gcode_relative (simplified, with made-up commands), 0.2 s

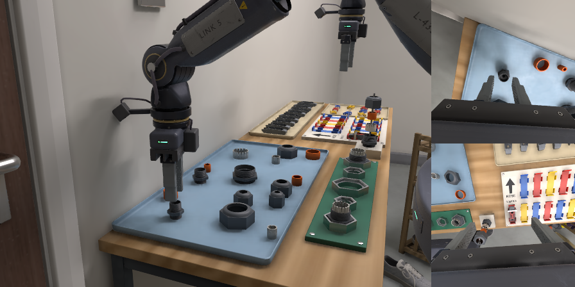R 371 -403 1056, 1 0 -100, 0 -100 0, 110. L 584 225 881, 0 -1 -100, 27 -96 1, 35. Base. Camera 240 806 1164, 39 -88 -28, -91 -41 -1

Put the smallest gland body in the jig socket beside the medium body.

T2 G91 G1 X0.3 Y-1.5 Z-7.0
